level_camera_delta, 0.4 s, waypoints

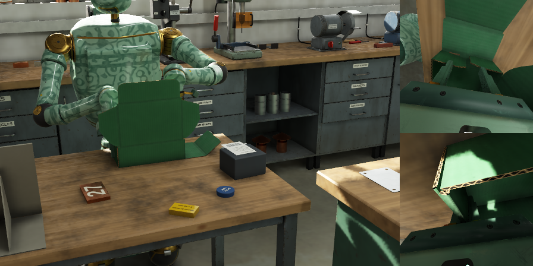R -312 615 1605, 13 90 -41, 95 1 32, 10. L -96 561 1698, 1 100 0, 32 -1 -95, 60. Base. Camera 644, 0 32 95, 100 2 0

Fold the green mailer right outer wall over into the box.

R498519497494509514499 L501510500500500500501 B500500500
